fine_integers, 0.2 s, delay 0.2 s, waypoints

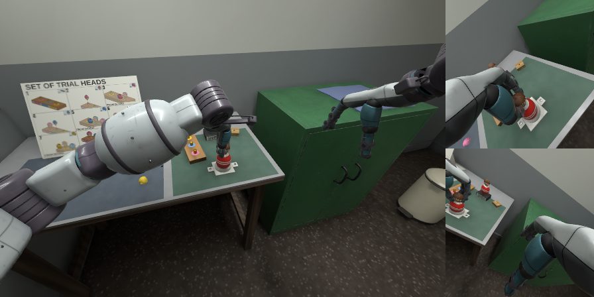R 593 -441 199, 0 0 -100, 100 0 0, 119, tips 21 -14 152, 30 130 154, 6 130 155. L 738 -110 85, -2 2 -100, -97 25 3, 6, tips 20 -45 152, 35 -78 155, 8 -64 150. Base. Camera 260 -17 473, 78 -15 -61, -19 -98 0
59311,-44056,19912,22222,22205,-2,11900,2127,-1355,15192,2996,12956,15362,573,13024,15452,73796,-10988,8464,19193,-24802,-447,579,1966,-4482,15153,3459,-7842,15477,781,-6360,15009,0,0,0

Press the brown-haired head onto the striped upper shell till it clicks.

59316,-44051,19928,22220,22206,6,11900,2125,-1353,15192,2996,12954,15362,572,13023,15453,73801,-10985,8763,19191,-24800,-445,0,2685,-6488,14458,3127,-5937,14863,781,-6354,14907,-21,-31,0
